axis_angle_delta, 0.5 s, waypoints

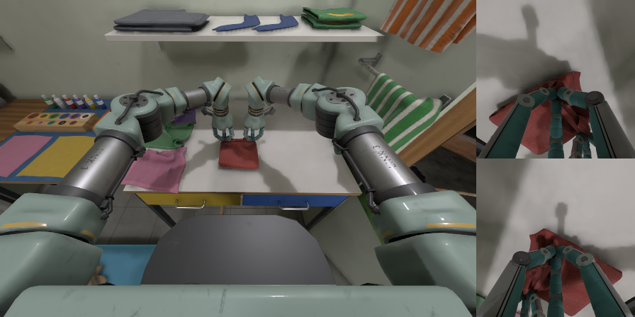R 659 -68 805, 11 0 -99, -99 -1 -11, 2, tips 0 -9 147, 6 5 148, -9 5 148. L 657 66 805, 11 0 -99, 99 1 11, 4, tips 0 12 145, 5 -3 146, -12 -5 145. Base. Head 0 50. Camera 105 0 1315, 64 0 -77, 0 -100 0

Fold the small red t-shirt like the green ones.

right position: 0.1 -0.1 -1.5; rotation: 0.01 0.99 -0.15 0.4; gripper: 2.6; thumb: 0.0 2.3 -1.5; index: -2.8 -1.8 -2.5; middle: 2.9 -1.7 -2.4
left position: -0.1 0.0 -1.5; rotation: 0.04 1.00 0.06 0.4; gripper: 1.3; thumb: 0.0 -1.8 -1.0; index: -2.5 1.5 -2.1; middle: 2.4 1.2 -1.7
base: 0.0 0.0 0.0
head: -0.1 0.0
